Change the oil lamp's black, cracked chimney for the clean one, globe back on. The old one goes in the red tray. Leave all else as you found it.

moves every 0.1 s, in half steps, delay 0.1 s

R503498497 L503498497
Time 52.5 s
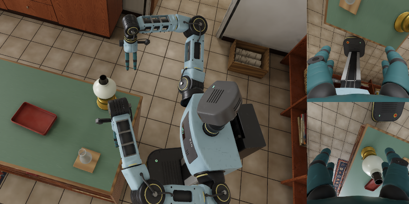C563 R494745436500600500511500401112t519434631i519566631m481566631r481434631e569701450 L488745337500600500488500599112t519566631i519434631m481434631r481566631e516706267

R503492499 L503492497
R503478499e497482501 L503480499e499482502
R503462499e497464501 L503464499e499464502
R503452497e497450501 L503452499e499452502
R503454497e497454501 L503454497e499454502
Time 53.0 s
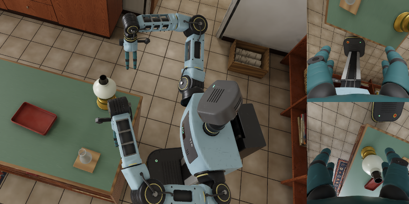C563 R494742436500600500511500401112t519434631i519566631m481566631r481434631e569697450 L488742337500600500488500599112t519566631i519434631m481434631r481566631e516701268

R503468497e498468499 L503468497
hold
hold
hold
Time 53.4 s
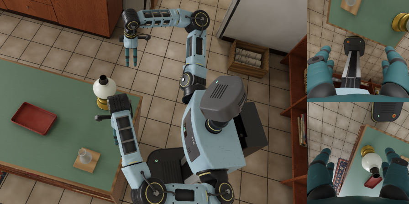C563 R494737436500600500511500401112t519434631i519566631m481566631r481434631e569693450 L488737337500600500488500599112t519566631i519434631m481434631r481566631e516697268

hold
hold
hold
B501500496
B502501489
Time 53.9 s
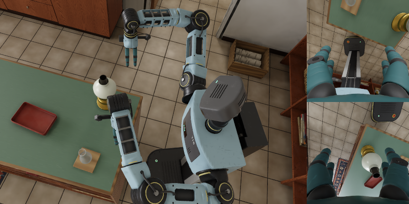C563 R494737436500600500511500401112t519434631i519566631m481566631r481434631e569693450 L488737337500600500488500599112t519566631i519434631m481434631r481566631e516697268

B503501479
B504502470
B506502462
B508503454
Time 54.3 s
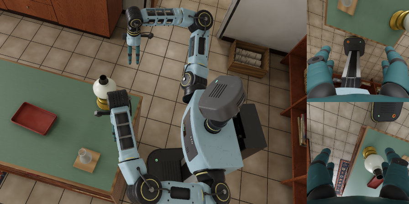C563 R499737440500600500506500400112t519434631i519566631m481566631r481434631e574693450 L487737342500600500494500600112t519566631i519434631m481434631r481566631e512697271

B509503446
B509503439
B510503433
B512503427
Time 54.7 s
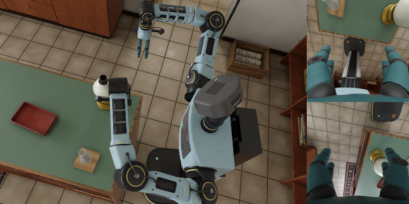C563 R515737453500600500489500401112t519434631i519566631m481566631r481434631e594693449 L487737358500600500511500599112t519566631i519434631m481434631r481566631e497697286

B513504423
B513504419
B513504416
B514504415
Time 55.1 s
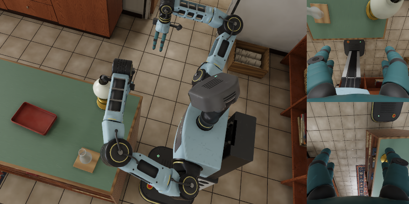C563 R536737464500600500470500405112t519434631i519566631m481566631r481434631e610693446 L490737376500600500530500595112t519566631i519434631m481434631r481566631e487697301

B514504414
B514504414
B513504415
B513504418
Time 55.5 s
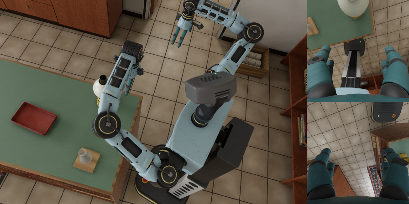C563 R565737471500600500447500415112t519434631i519566631m481566631r481434631e632693435 L498737398500600500553500585112t519566631i519434631m481434631r481566631e477697326

B512504421
B512504426
B511503431
B510503436
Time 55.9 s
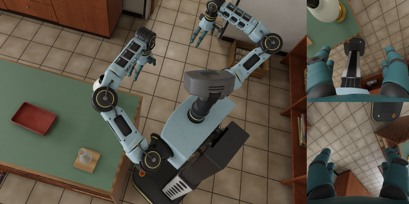C563 R592737471500600500429500430112t519434631i519566631m481566631r481434631e649693421 L511737415500600500571500571112t519566631i519434631m481434631r481566631e474697350

B509503442
B508503450
B507502459
B505502467
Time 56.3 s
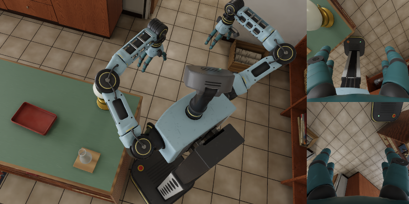C563 R614737467500600500417500444112t519434631i519566631m481566631r481434631e662693406 L524737427500600500583500556112t519566631i519434631m481434631r481566631e475697371

B504501475
B502501484
hold
hold
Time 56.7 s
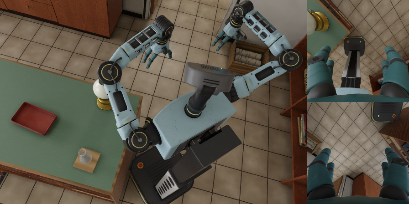C563 R621737465500600500414500449112t519434631i519566631m481566631r481434631e664693402 L528737430500600500586500551112t519566631i519434631m481434631r481566631e476697376

hold
hold
hold
hold
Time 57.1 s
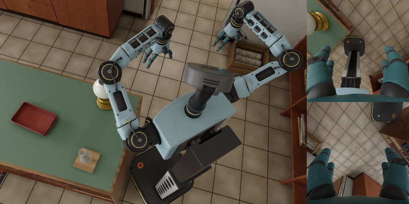C563 R621737464500600500414500449112t519434631i519566631m481566631r481434631e664693402 L528737430500600500586500551112t519566631i519434631m481434631r481566631e476697376

L482490491t500488500i500512500m500512500r500488500
L459484484
L424482475t500489500i500511500m500511500r500489500
L395486467t500491499i500510499m500510499r500490499
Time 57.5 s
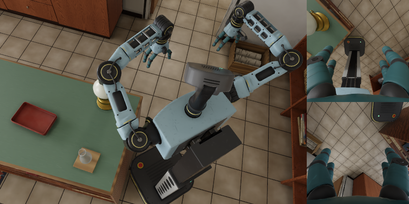C563 R621737465500600500414500449112t519434631i519566631m481566631r481434631e664693402 L527736429500600500586500551099t519557632i519442632m481442632r481558632e475697375

L374492461t500493500i500510501m500510501r500490501
L362496458t500497500i500503500m500503500r500497500
L358498457t500492501i500511501m500511501r500489501e419498420
L356500456t500484500i500523499m500523499r500477499e427496417
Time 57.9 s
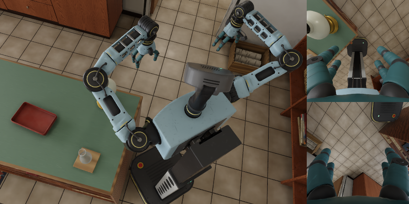C563 R621737464500600500414500449112t519434631i519566631m481566631r481434631e664693402 L509734425500600500586499551080t519548631i519452632m481452632r481548632e462698366

L354500455t500497500i500504500m500504500r500496500e434500415
L354500455t500506499i500493499m500493499r500507499
L354500455
L358506457i500491499m500491499
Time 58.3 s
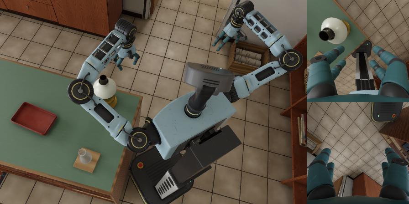C563 R621737464500600500414500449112t519434631i519566631m481566631r481434631e664693402 L487734418501600500586499551065t519542631i519461632m481461632r481539632e451699353

L374526461t500502500
L397546467
L431558478
L464558487
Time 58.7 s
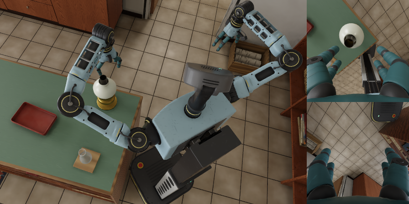C563 R621737464500600500414500449112t519434631i519566631m481566631r481434631e664693402 L466737413501600500586499551079t519548631i519452631m481452631r481547631e444703342

L485540494
L497522497
hold
hold
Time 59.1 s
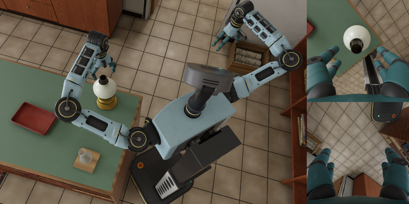C563 R621737464500600500414500449112t519434631i519566631m481566631r481434631e664693402 L462745411500600500586500551080t519548631i519452631m481452631r481547631e442707339

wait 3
L500500496
hold
hold
L500498496
hold
hold
L498516495t500495500i500505500m500505500r500495500
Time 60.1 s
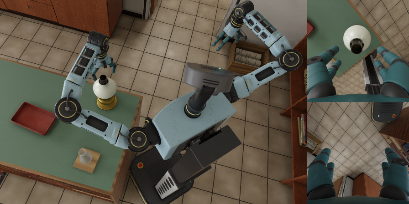C563 R621737464500600500414500449112t519434631i519566631m481566631r481434631e664693402 L462745411500600500586500551080t519548631i519452631m481452631r481547631e441707339

L498534493
L497556490t500495500i500505500m500505500
L497570490t500495500i500505500m500505500r500495500
L497578492t500495500i500505500m500505500r500495500e492524488
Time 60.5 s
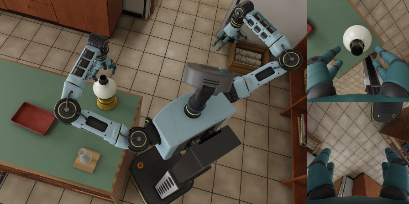C563 R621737464500600500414500449112t519434631i519566631m481566631r481434631e664693402 L462751411500600500586500551070t519543631i519457631m481457631r481543631e440710338

L498580493t500495500i500505500m500505500r500495500
L500570496t500495500i500505500m500505500r500495500
L501556496t500495500i500505500m500505500r500495500
L501536496t500495500i500505500m500505500r500495500
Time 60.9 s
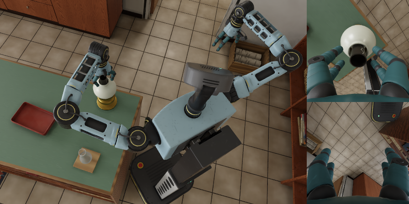C563 R621737464500600500414500449112t519434631i519566631m481566631r481434631e664693402 L461761410500600499586500551060t519538631i519461631m481461631r481538631e440712337

Lt500495500i500505500m500505500r500495500
Lt500495500i500505500m500505500r500495500
Lt500495500i500505500m500505500r500495500
Lt500495500i500505500m500505500r500495500
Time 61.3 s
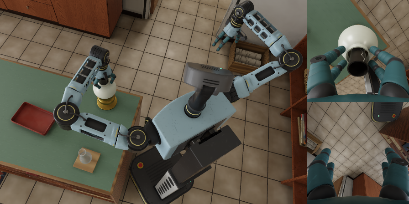C563 R621737464500600500414500449112t519434631i519566631m481566631r481434631e664693402 L461766410500600500586500551049t519532631i519467631m481467631r481533631e439714337

Lt500495500i500505500m500505500r500495500
Lt500501500i500505500m500505500r500495500
Lt500501500i500501500m500505500r500495500
Lm500505500r500495500
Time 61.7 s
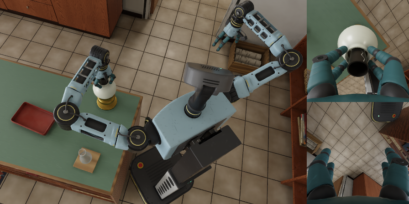C563 R621737464500600500414500449112t519434631i519566631m481566631r481434631e664693402 L461766410500600500586500551041t519528631i519471631m481472631r481528631e439714337

Li500501500m500501500r500499500
Lt500494499i500509498m500508498r500492498
Lt500490498i500515496m500514496r500486496
Li500515496r500485495
Lm500514496
Lt500492498m500513496r500486496
L499498497
hold
L499494497
L501480498
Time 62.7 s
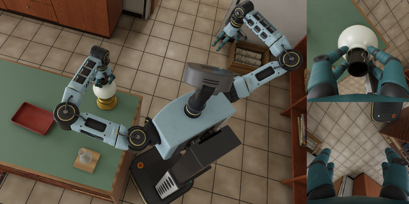C563 R621737464500600500414500449112t519434631i519566631m481566631r481434631e664693402 L461766410500600500586500551037t519527631i519473631m481475631r481524631e439714337

L501458498
L501426498
L500396496
L500370496t500490497i500516495m500516495r500484495
